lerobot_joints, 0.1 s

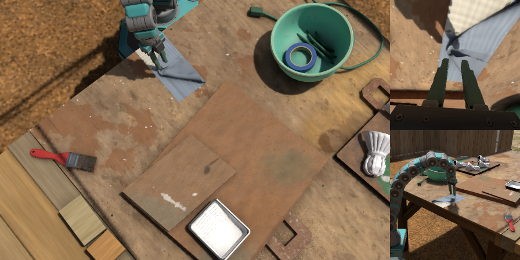R joints -7 5 6 12 4 37 -47, 526 48 869, 14 27 -95, -79 61 5, 22. Torso joints 207. Camera 1216 117 2256, -31 4 -95, -5 100 6
{"j1.pos": -6.6, "j2.pos": 4.6, "j3.pos": 5.7, "j4.pos": 11.7, "j5.pos": 4.1, "j6.pos": 36.6, "j7.pos": -47.4, "grip.pos": 28, "t1.pos": 206.8}

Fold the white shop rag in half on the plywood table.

{"j1.pos": -9.1, "j2.pos": 4.3, "j3.pos": 4.3, "j4.pos": 12.1, "j5.pos": 1.8, "j6.pos": 36.3, "j7.pos": -60.3, "grip.pos": 28, "t1.pos": 206.7}
